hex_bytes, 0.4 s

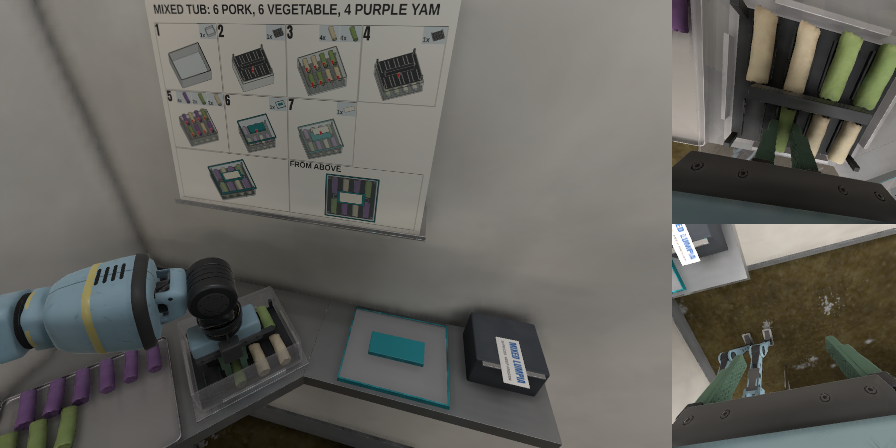R 410 364 62, 0 100 0, 97 0 -24, 110. L -190 555 327, -1 100 -1, 86 1 50, 18. Base. Head 14 35. Camera 1387, 0 57 82, 100 0 0

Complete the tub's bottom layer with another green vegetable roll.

8008008008008008000008067F77DD800800800BDD800800800800800
